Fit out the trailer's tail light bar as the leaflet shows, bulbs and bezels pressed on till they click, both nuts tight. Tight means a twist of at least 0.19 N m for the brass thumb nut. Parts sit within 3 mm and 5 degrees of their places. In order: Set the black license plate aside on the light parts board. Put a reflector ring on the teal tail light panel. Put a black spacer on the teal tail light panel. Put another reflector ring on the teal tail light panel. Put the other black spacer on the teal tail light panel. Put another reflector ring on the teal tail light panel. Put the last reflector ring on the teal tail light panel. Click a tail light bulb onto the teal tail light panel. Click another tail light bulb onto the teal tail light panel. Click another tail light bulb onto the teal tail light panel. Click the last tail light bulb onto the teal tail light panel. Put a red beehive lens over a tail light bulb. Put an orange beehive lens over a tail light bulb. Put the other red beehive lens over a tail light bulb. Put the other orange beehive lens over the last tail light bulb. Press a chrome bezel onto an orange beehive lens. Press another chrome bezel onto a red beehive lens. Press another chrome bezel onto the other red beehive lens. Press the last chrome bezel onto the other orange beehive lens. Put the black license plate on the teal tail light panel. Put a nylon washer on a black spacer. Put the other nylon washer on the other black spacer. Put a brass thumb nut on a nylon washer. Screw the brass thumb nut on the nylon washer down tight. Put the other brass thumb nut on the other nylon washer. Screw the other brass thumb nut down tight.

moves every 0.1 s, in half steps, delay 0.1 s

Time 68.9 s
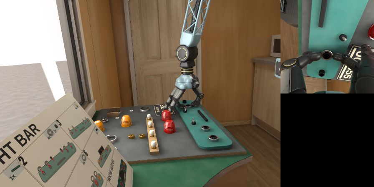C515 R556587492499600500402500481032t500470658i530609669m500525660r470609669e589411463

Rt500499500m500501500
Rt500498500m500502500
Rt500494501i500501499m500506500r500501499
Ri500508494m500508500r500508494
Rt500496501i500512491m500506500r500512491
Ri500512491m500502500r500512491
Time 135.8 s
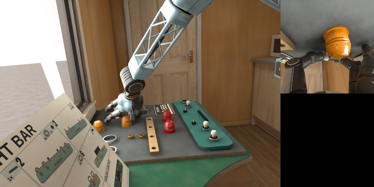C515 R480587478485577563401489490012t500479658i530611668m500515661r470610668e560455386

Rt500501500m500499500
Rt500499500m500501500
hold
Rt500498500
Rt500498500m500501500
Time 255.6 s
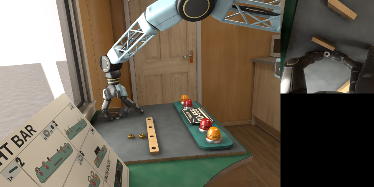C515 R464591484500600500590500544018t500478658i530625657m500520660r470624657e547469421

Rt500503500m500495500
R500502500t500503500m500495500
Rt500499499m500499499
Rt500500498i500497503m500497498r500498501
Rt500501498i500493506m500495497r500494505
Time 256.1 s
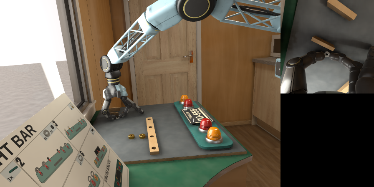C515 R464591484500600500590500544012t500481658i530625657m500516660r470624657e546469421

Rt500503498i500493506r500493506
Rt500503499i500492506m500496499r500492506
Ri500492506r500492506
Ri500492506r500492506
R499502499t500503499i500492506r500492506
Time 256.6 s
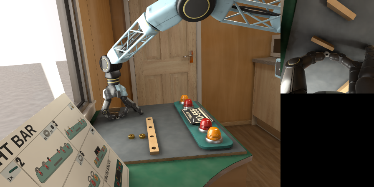C515 R465591484501600500590499544011t500481658i530618662m500515660r470618662e546469421

R499496499
R499488499i500492506m500495498r500492506
R500476500499494504500i500492505r500492505
R504464499500488503500i500493505r500492505
R517454492499474501500i500494503r500494504
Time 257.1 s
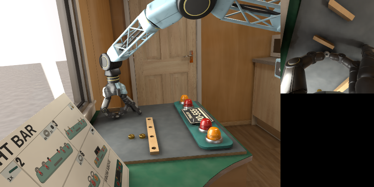C515 R465587484500600500588500547011t500481658i530609669m500515660r470609669e547467421

R533454482500460500500i500495503r500494503e522444479
R549460475500450500500
R561468469500446500500i500496502
R569476467500444500500r500498501
R571484465501444499500
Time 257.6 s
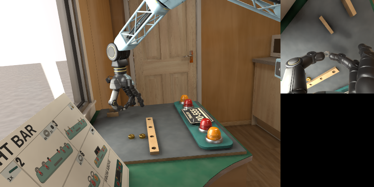C515 R476577478499600500563501578011t500481658i530602673m500515660r470601673e554451417

R571490465501444499500
R571492462501446499500
R571494465501446499500
R573496463500444497500e537448492
R571498465500444497500e537450498
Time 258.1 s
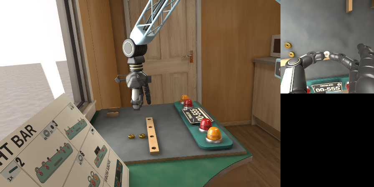C515 R497575467499600500511500599011t500481658i530601674m500515660r470600674e567430414

R571500465500444497500
R573500463500444500500
R573500463500444500500
R571498465501446499500
R571500465500446497500
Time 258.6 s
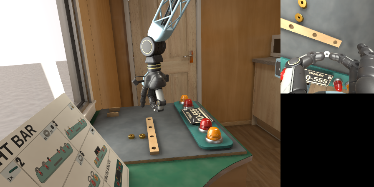C515 R516575458499600500460499591011t500481658i530601674m500515660r470600674e578416416

R571500465500444497500
R571500465500444497500
R571498465500444500500
R573500463500444500500
R573500463500444500500
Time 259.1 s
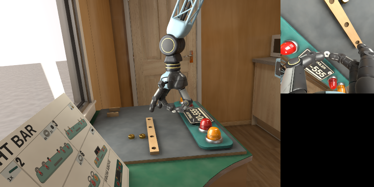C515 R533575449499600500422499563011t500481658i530601674m500515660r470600674e586408420

R569500465500448497500
R561500469500462497500
R551502476499478499500
R530508485
R510512496
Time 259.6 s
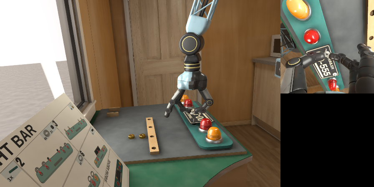C515 R549575441499600500405499532011t500481658i530601674m500515660r470600674e595401424

R501510499
R500504500
hold
hold
hold
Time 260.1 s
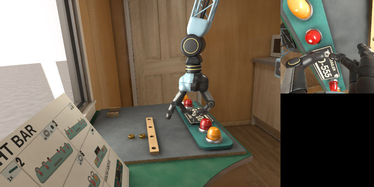C515 R550577441500600500405500533011t500481658i530601674m500515660r470600674e594402424

R499506501
R499512504
R499520504
R500524503
R501524501
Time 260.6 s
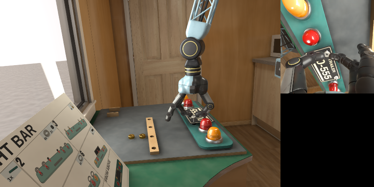C515 R550580441500600500405500533011t500481658i530601674m500515660r470600674e592403425

R500520500
R500514500
R501510501
hold
hold
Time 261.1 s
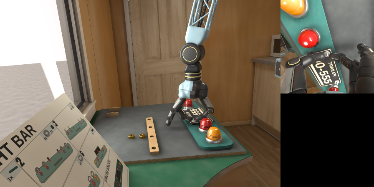C515 R550584442500600500405500533011t500481658i530601674m500515660r470600674e587406427

hold
Rm500497499
R500500500t500501500m500499500
Rt500499500m500501500
hold
Rt500498500m500502500
Rt500498500i500504498m500503500r500504498
Rt500495500i500511494m500506500r500511494
Rt500496500m500505500
hold
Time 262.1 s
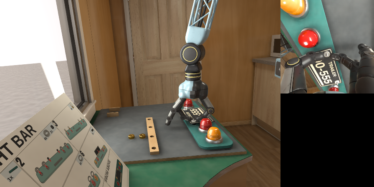C515 R550584442500600499405500533017t500478658i530605672m500518660r470604672e587406427

Ri500502498
Ri500505496r500505496
Rt500501500i500509493r500509493
R500498500t500501500i500511492r500511492
R500490500i500508493r500509493
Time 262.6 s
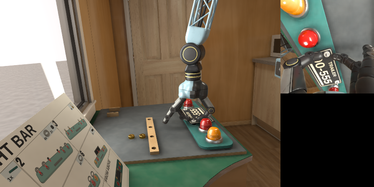C515 R550584442500600499405500533023t500475658i530615665m500522660r470614665e587406427

R499480499500498500500i500505496r500506495
R486470497501488499500i500503497
R466468494501476499500t500498500m500502500e515490478
R438474487500464500500t500495500m500505500r500501499e500502483
R415484484500454500500e483512491
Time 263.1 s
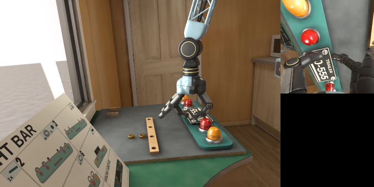C515 R546579441500600500403500524022t500476658i530622659m500522660r470624658e591404424

R403492483500446500500i500503497
R396498481501442501500i500503497
R394498480501442501500
R394498480499442501500i500503497
R396500481499442501500i500503497
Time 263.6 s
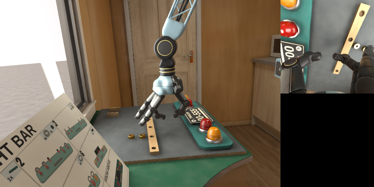C515 R521576436501600500403501476031t500472658i530619662m500526660r470624657e583410424

R394500482500442503500i500503497
R394500480500442503500i500503497
R397500480500444503500
R414500486499460501500
R435500487499478501500e472534499
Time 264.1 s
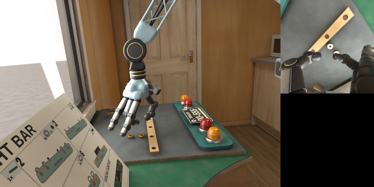C515 R493576431501600500429501429032t500471658i530616664m500526660r470624657e572422429

R463506494500490503500e482522493
R486512497i500506495e490514496
R500510500e496506501
R500504500
Ri500505496
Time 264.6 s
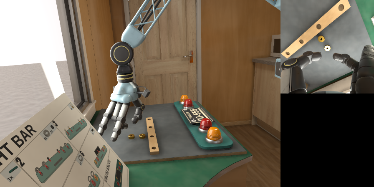C515 R484578429500600500438500422032t500471658i530617663m500526660r470624657e567428429

Ri500505496
Ri500505496
Ri500504496
hold
Ri500503497
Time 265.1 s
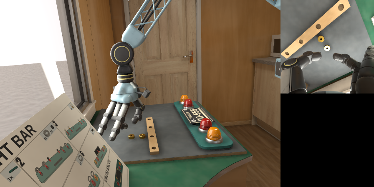C515 R484578429500600500437500422032t500471658i530622659m500526660r470624657e567428429

R500502500i500505496
R501512499
R500524497i500503497
R499538499
R499546499
R500544500
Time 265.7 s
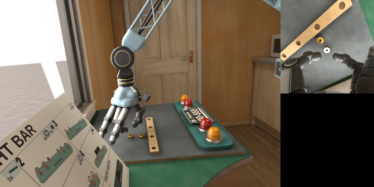C515 R484583428500600500437500422032t500471658i530625656m500526660r470624657e565430429

R500534500t500502500m500498500
R500522500t500505500m500495500
R500514500
Rt500504500m500495500
Rt500503500m500495500
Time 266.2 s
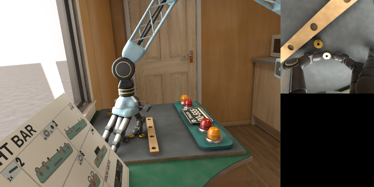C515 R484591428500600500437500422024t500475658i530625656m500522660r470624657e561435429

Rm500495500
Rt500499500i500499501m500499500
Rt500500499i500496503m500497498r500497503
Rt500502498i500493506m500495497r500493506
Rt500502499i500493506
R501500501t500503499i500492506m500495498r500492506
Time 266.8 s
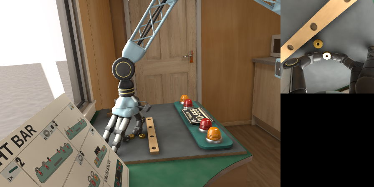C515 R484591428500600500437500422021t500475657i530622659m500520659r470622659e561435429

Ri500492506r500492506
Ri500492506r500492506
Rt500504499i500492506r500492506
R501496501i500492505m500495499r500492505
R501488501i500492505r500492505
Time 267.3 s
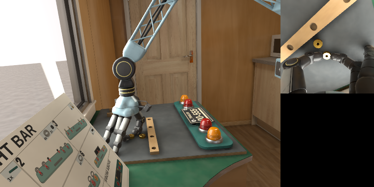C515 R484591428499600499437499422020t500476657i530615665m500519659r470615665e562435430

R503476503i500492505m500494498r500492505
R507462502i500492505r500492505
R527450505i500492505r500492505
R551448509i500492505r500492504
R576456516i500492504
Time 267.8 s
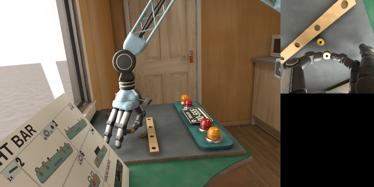C515 R486584429499600500437499422020t500476657i530604672m500519660r470603672e566429430

R592468517
R599480519i500497501r500496502
R600488517i500498501
R600494517
R601496519
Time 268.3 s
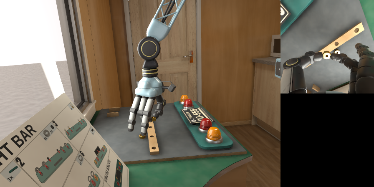C515 R509576433499600500437499422020t500476657i530596676m500519660r470596676e579413433

R601498519e541464502
R601500519e540468504
R600500517
R597500520
R583500517
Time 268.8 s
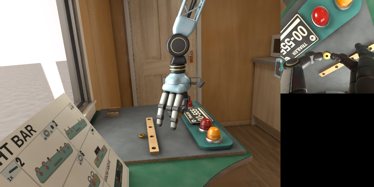C515 R536575438499600500437499422020t500476657i530595677m500519660r470595677e591404435

R563502511
R534506506
R511512503
R500512500
R499506499501500499500
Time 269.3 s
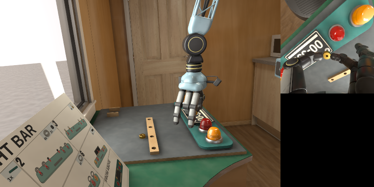C515 R550577441499600500437499422020t500476657i530595677m500519660r470595677e595400437

R500500500
hold
hold
R499504501
R499508499
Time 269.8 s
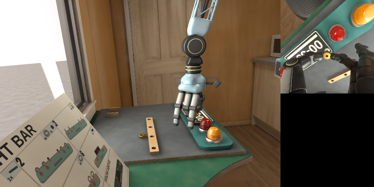C515 R550577441500600500437500422020t500476657i530595677m500519660r470595677e595401437

R499514499
R499516499
R500516500
R500514500
R500510500
